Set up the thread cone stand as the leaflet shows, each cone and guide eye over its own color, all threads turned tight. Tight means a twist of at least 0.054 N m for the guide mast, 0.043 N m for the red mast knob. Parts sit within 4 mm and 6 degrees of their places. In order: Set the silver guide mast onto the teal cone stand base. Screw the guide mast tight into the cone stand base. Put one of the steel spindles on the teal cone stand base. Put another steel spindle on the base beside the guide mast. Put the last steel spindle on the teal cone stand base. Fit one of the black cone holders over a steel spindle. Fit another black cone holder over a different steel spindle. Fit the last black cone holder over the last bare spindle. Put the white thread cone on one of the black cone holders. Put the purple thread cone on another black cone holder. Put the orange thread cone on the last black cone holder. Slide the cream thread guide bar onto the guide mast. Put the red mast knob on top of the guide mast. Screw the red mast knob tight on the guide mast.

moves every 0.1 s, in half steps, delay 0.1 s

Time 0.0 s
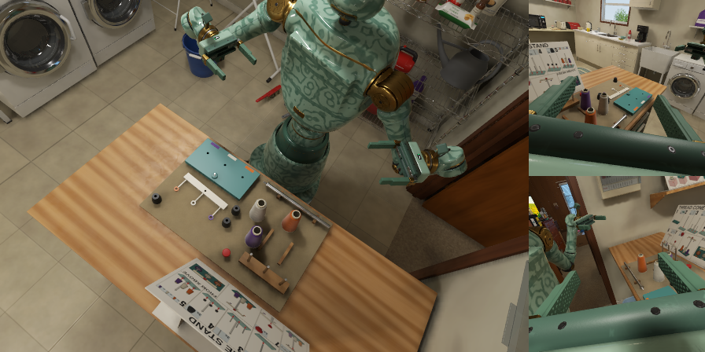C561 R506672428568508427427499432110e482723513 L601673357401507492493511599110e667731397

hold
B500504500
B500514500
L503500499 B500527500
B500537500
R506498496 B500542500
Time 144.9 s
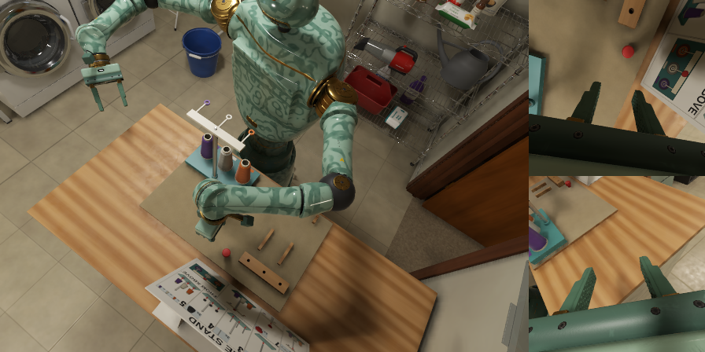C561 R406717416534557426409500458062e421684520 L498721315504600498455500411045e566663328

L534590466504496506500
L529572479502498505500
L521552491
L511528498
hold
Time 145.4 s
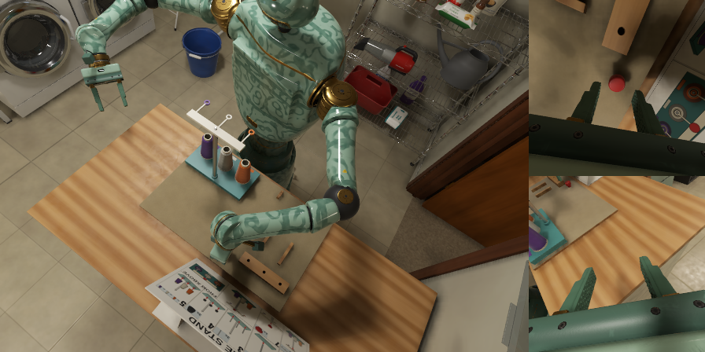C561 R406717416534557426409500458062e421684520 L506741308500600501457501410045e575676327

hold
hold
hold
L500506500
L502516501
L502524501
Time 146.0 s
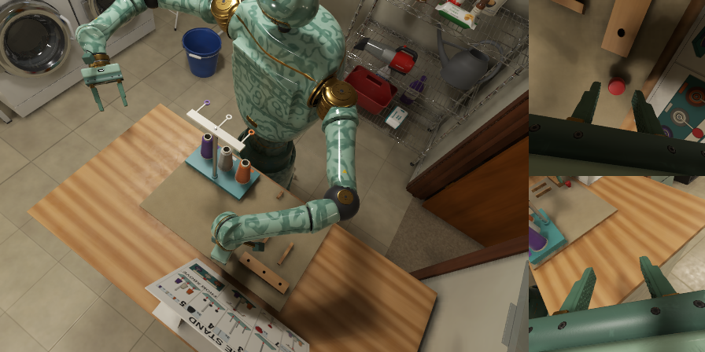C561 R406717416534557426409500458062e421684520 L506742308500600500457500410045e575677328

L502526501499500502500
L500520500
L502514501
hold
hold
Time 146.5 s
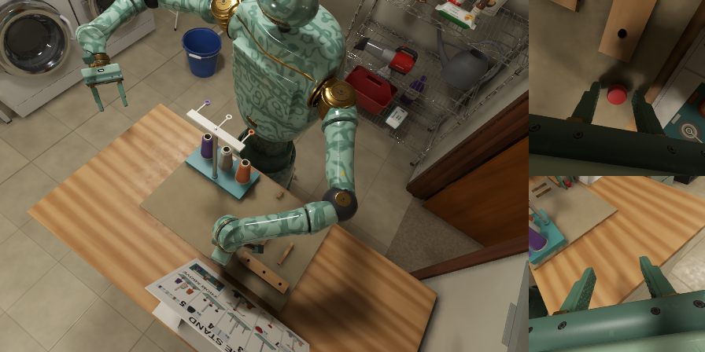C561 R406717416534557426409500458062e421684520 L506748308499600500457500410045e575680328

L500498500500500500477
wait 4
L502500501500500500496
hold
hold
L502490501
L501476503
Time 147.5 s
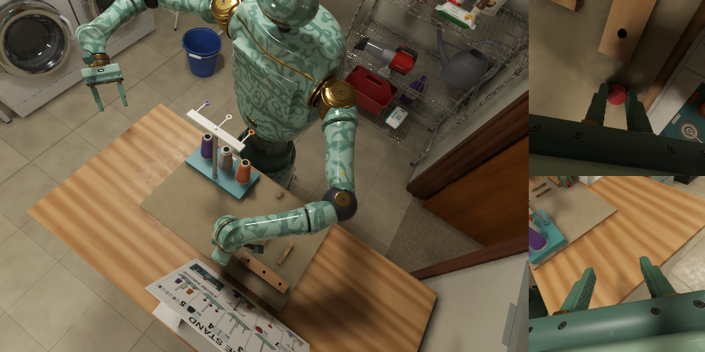C561 R406717416534557426409500458062e421684520 L506748308499600500457500410025e575680328

L497450509500498500500
L496426518500496500500
L493406530500494500500
L491396541501492498500
L486392555501490498500
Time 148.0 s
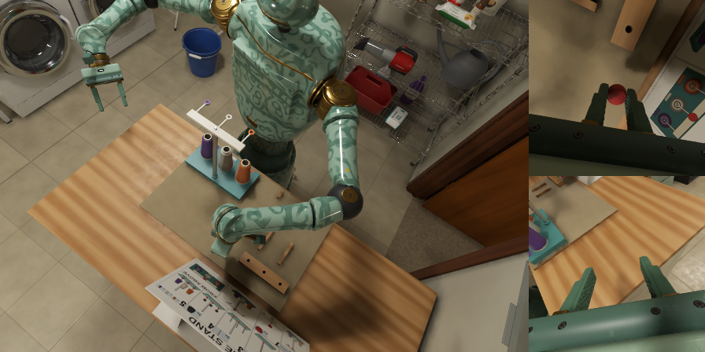C561 R406717416534557426409500458062e421684520 L505735311499600500459499409025e576673327

L483396562501488498500
L483398568500488500500
L481400574502490501500
L479402578503490499500
L479404580501488498500
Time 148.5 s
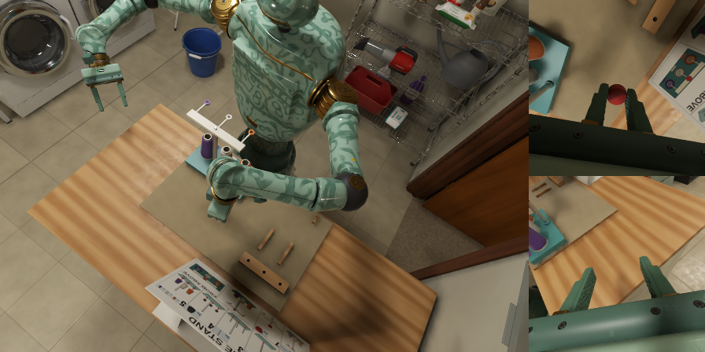C561 R406717416534557426409500458062e421684520 L500705328499600500469499405025e573660328

L478410581501488498500
L477414583502490501500
L478414588502490501500
L477418590500488500500
L477432590500488500500
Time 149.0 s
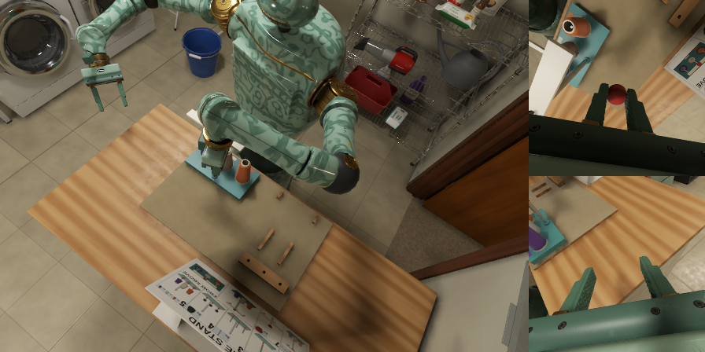C561 R406717416534557426409500458062e421684520 L494680351499600500479500402025e561646333

L477448590500492500500
L479470578502494501500
L484490560502494501500
L490504537
L496508516
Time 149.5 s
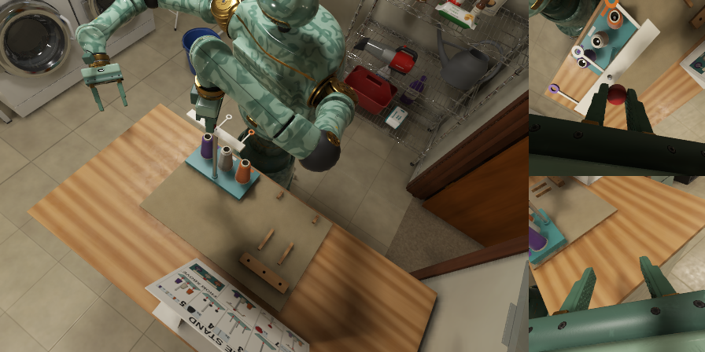C561 R406717416534557426409500458062e421684520 L488668372500600500488500401025e548639340

L500506506
hold
hold
hold
L503500499
L505502498
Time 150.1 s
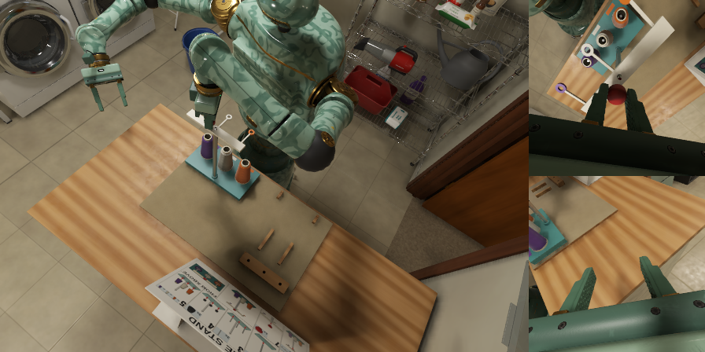C561 R406717416534557426409500458062e421684520 L487670375499600500488500401025e547640341

L507502498
L509502499
L511504500
L511504500
L511504500
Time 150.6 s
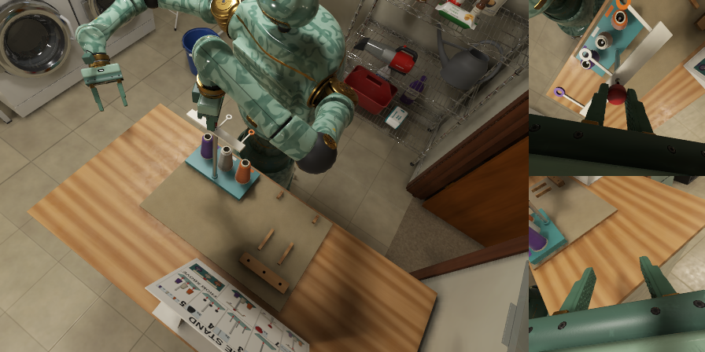C561 R406717416534557426409500458062e421684520 L489671374499600500488500401025e548641340

L508504501
L506506500
L503508499
L502508501
L502508501
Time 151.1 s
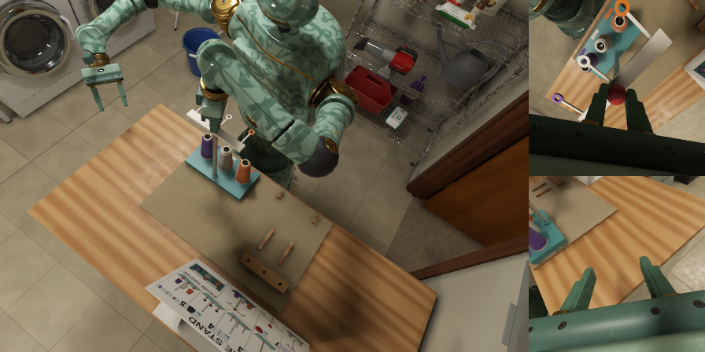C561 R406717416534557426409500458062e421684520 L491672374499600500488500401025e549642338

hold
L500500500
hold
hold
hold
hold
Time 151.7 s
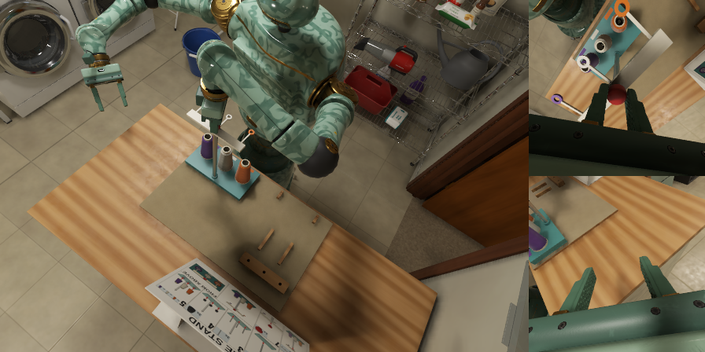C561 R406717416534557426409500458062e421684520 L491673374499600500488500401025e549642338

hold
L500500500500530500500
L500502500500562500500
L500502500499588502500
L500502500499606502500
L500504500500616500500
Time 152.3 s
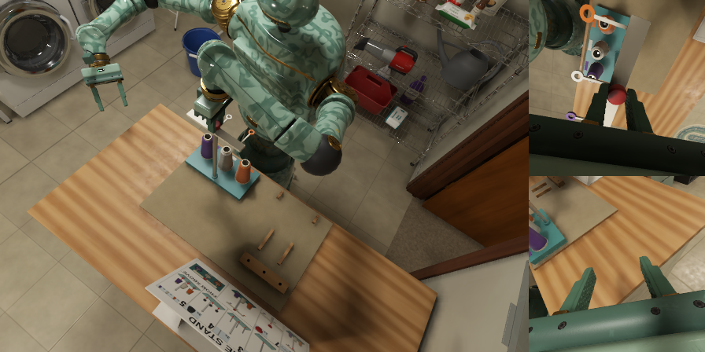C561 R406717416534557425409500458062e421684520 L491673374499600500441500419025e550640339

L499504502500616500500
L499504502499614502500
L500504500499616502500
L499504502499618502500
L499504502499618502500
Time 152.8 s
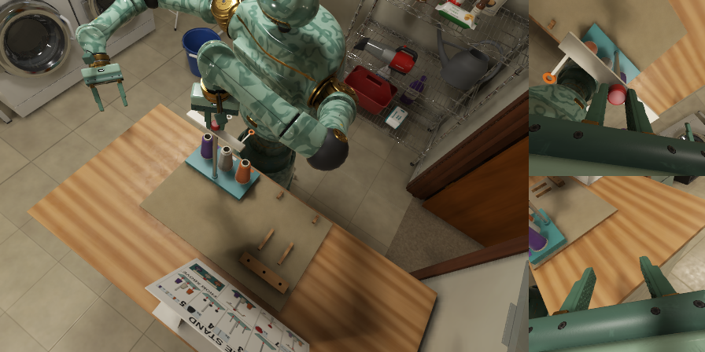C561 R406717416534557426409500458062e421684520 L491673374499600501401499514025e552636340

L499504502499616502500
L499504502500616500500
L501504503500616500500
L501504503499618502500
L502504501499616502500
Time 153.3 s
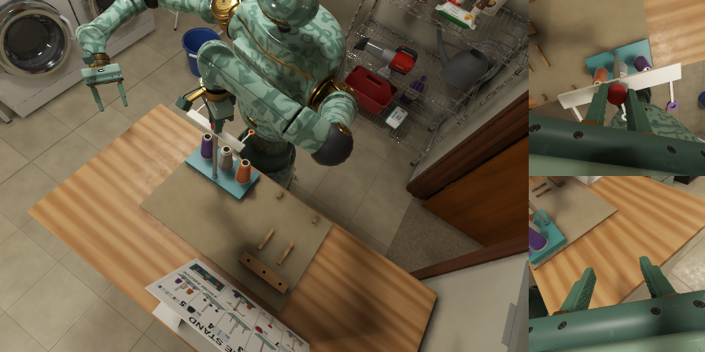C561 R406717416534557426409500458062e421684520 L491673374499600500466499594025e554633341

L502504501500616500500
L499504502500618500500
L499504502500618500500
L502504501499616502500
L502504501499616502500
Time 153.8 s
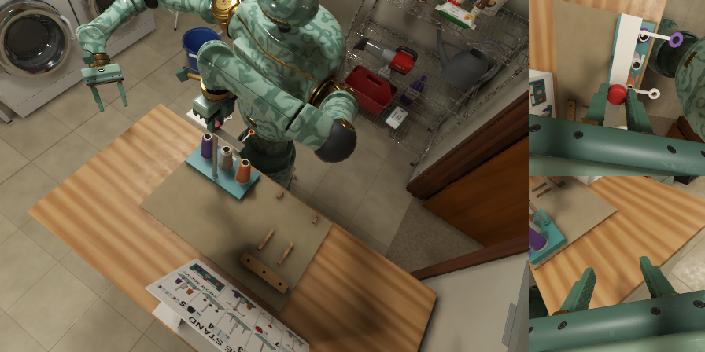C561 R406717416534557426409500458062e421684520 L491673374499600501568500574025e555631342

L502504501498616499500
L500504500498618499500
L500504500500616500500
L500504500500616500500
L500504500499618502500
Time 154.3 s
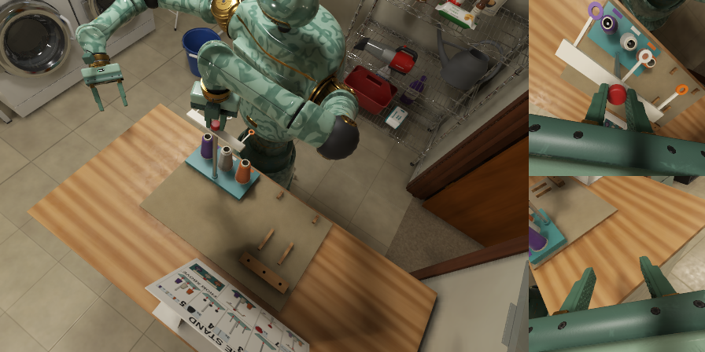C561 R406717416534557425409500458062e421684520 L491673374499600500597501475025e556629343

L500504500499614502500
L500504500500596500500
L500502500500574500500
L500502500500544500500
hold
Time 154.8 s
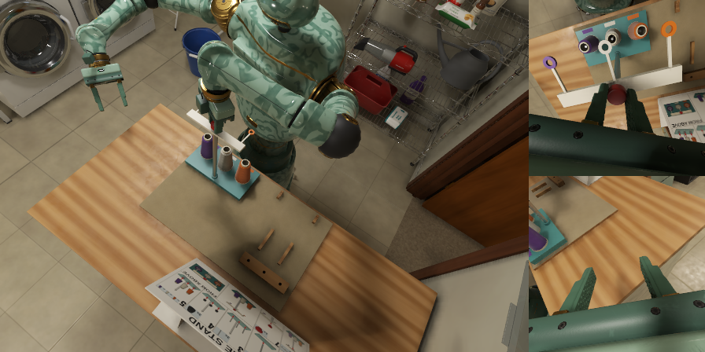C561 R406717416534557426409500458062e421684520 L491673374499600501543501410025e556628343

hold
hold
L500502500500500500510
hold
hold
L502500501
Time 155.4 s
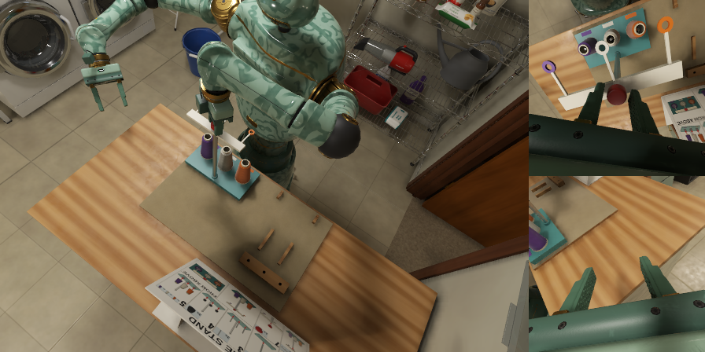C561 R406717416534557426409500458062e421684520 L491673374499600501541501409035e556628343

L501500503500484500500
L502500501500456500500
L500500500500428500500
L500498500500404500500
L502498501500390500500
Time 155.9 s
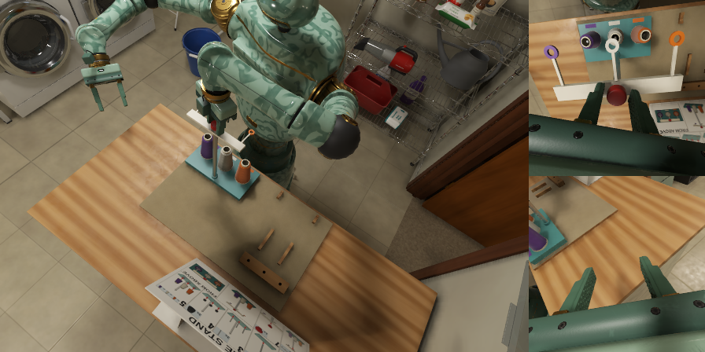C561 R406717416534557426409500458062e421684520 L491673374499600501566501425035e556629343

L502500501500384500500
L502500501500386500500
L502500501500384500500
L502498501500386500500
L499498502502386501500
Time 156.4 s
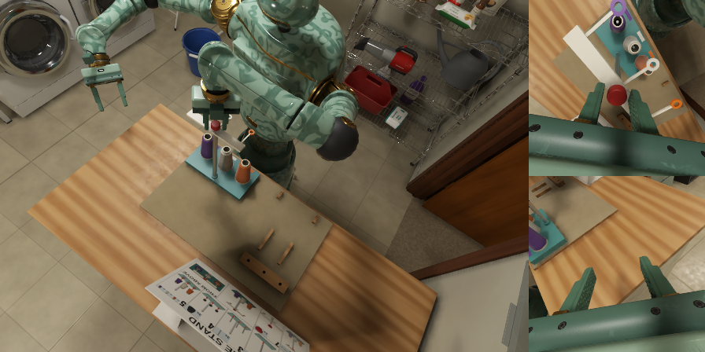C561 R406717416534557426409500458062e421684520 L491673374499600500598501522035e556630343

L499500502502386501500
L502500501501386498500
L503500499501384498500
L500498500500384500500
L500498500500386500500
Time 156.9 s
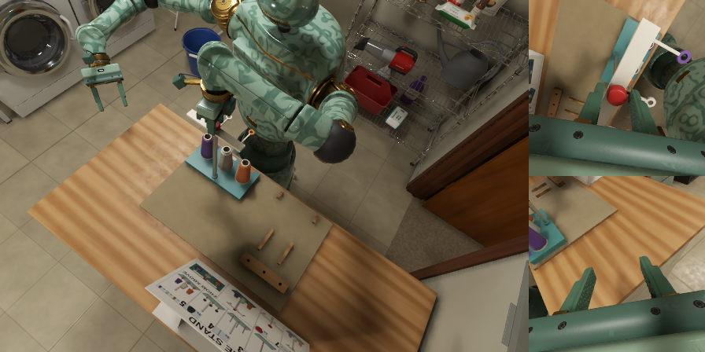C561 R406717416534557426409500458062e421684520 L491673374500600500526500596035e555631342

L502500501500384500500e494514493
L502500501500386500500
L502500501500386500500
L501500503500386500500
L499498502500384500500
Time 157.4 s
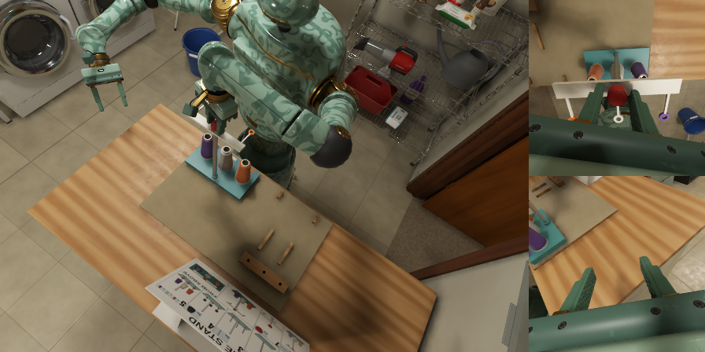C561 R406717416534557426409500458062e421684520 L491673374499600500428499569035e554634340

L500500500503384499500
L500500500503386499500
L502500501500386500500
L502498501500384500500
L502498501501386498500
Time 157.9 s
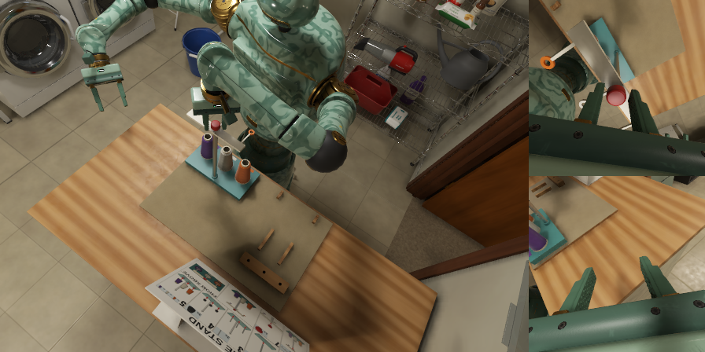C561 R406717416534557426409500458062e421684520 L491673374499600500405499468035e552637339

L500500500501386498500
L502500501500396500500
L502498501500414500500e489520496
L502500501500442500485
hold
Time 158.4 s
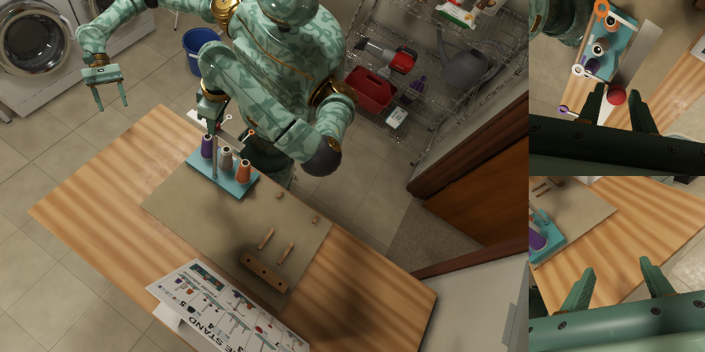C561 R406717416534557426409500458062e421684520 L491673374499600500473500404035e550641338

L500500500500494500500
hold
L502498501500516500500
L502498501500544500494
L500498500500574500500
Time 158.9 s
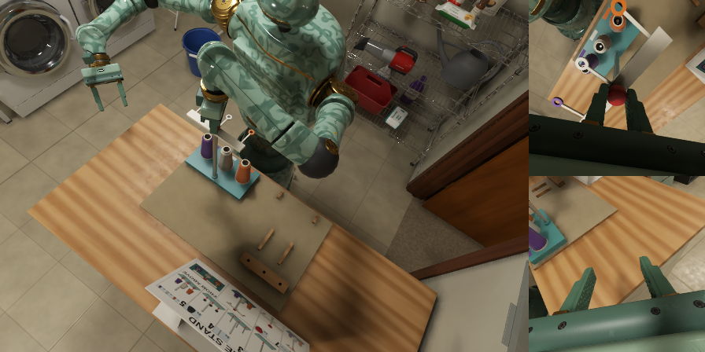C561 R406717416534557426409500458062e421684520 L491673374499600500481500402025e550642338

L502498501500596500500
L502498501500610500500
L502498501500614500500
L501498503499616502500
L502498501499616502500
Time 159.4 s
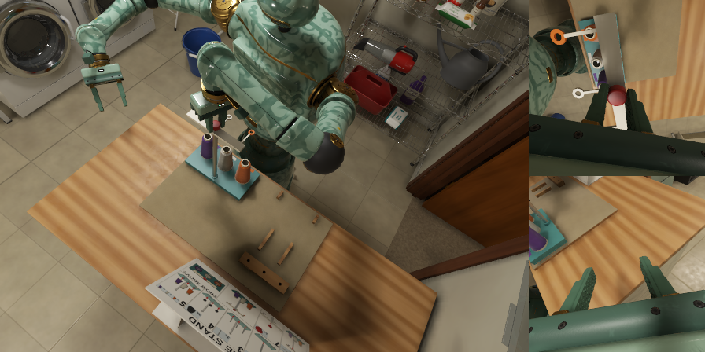C561 R406717416534557426409500458062e421684520 L491673374499600501412500453025e552638339

L500498500499616502500
L500498500499616502500
L502498501499616502500
L502498501499616502500
L501498503499616502500
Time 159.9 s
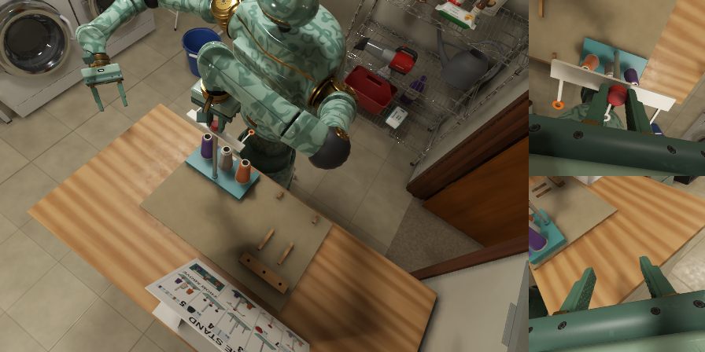C561 R406717416534557426409500458062e421684520 L491673374499600501417499556025e553635340

L501498503499616502500
L502498501499614502500
L502498501500614500500
L502498501500616500500
L501498503500616500500
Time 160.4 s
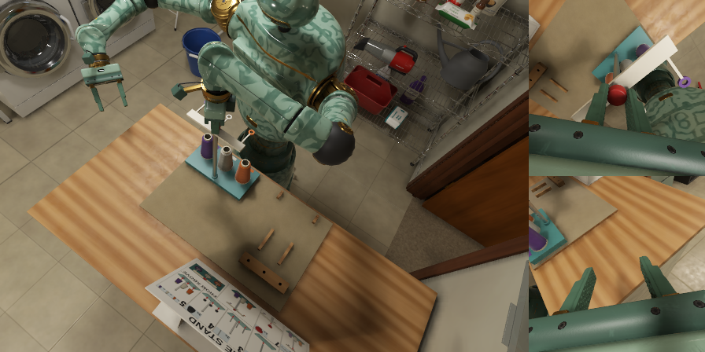C561 R406717416534557426409500458062e421684520 L491673374499600500511500599025e555632341

L501498503499616502500
L502498501499614502500
L502498501500614500500
L501498503499614502500
L501498503499614502500
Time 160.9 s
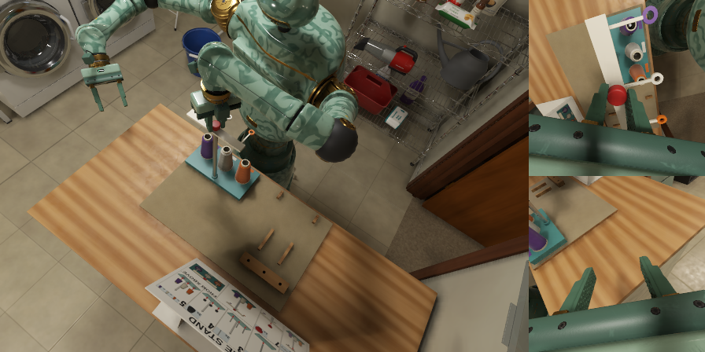C561 R406717416534557426409500458062e421684520 L491673374499600501593500537025e556630342

L502498501499614502500
L501498503499616502500
L501498503499616502500
L501498503499606502500
L501498503500586500500
